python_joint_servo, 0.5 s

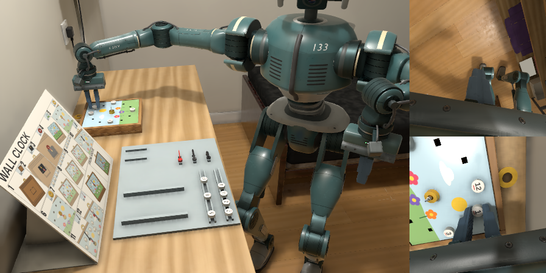R joints 97 94 -103 58 -88 86 -72, 279 -731 56, -1 0 -100, 59 -81 -1, 18. L joints 96 59 -86 111 97 -97 -132, 421 260 148, -1 0 -100, -8 -100 0, 0. Torso joints 319. Base. Camera 1197 288 690, -74 -43 -52, -48 87 -3
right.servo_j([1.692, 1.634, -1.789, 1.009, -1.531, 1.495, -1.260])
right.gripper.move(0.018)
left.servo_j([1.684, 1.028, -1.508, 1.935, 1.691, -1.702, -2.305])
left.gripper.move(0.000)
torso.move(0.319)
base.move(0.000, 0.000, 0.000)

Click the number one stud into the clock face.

right.servo_j([1.684, 1.633, -1.796, 1.011, -1.523, 1.482, -1.258])
right.gripper.move(0.000)
